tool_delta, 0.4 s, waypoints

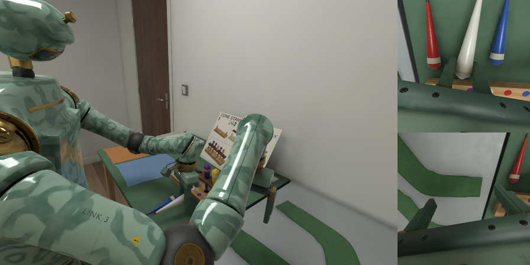R 124 349 416, -2 100 0, -84 -2 55, 110. L -45 456 590, -5 100 -4, -48 1 88, 29. Base. Camera 520, 1 32 95, 100 -2 0

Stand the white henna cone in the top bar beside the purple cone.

R500500500 L488531433501450502497 B500500500
